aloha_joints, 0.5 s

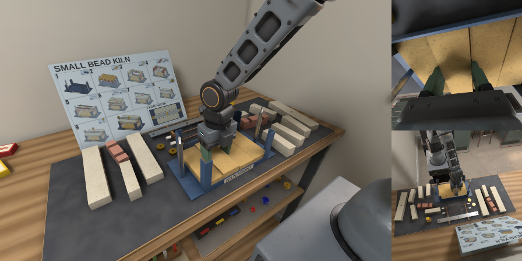R joints -17 22 124 0 35 17, 415 106 57, 0 0 -100, -1 -100 0, 56. Torso joints 518. Base. Camera 109 361 410, 70 -43 -57, -53 -85 -1
[-0.292, 0.377, 2.156, 0.000, 0.612, 0.300, 0.60, 0.518, 0.000, 0.000, 0.000]

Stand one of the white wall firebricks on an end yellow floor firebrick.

[-0.292, 0.336, 2.151, 0.000, 0.658, 0.300, 0.70, 0.519, 0.000, 0.000, 0.000]
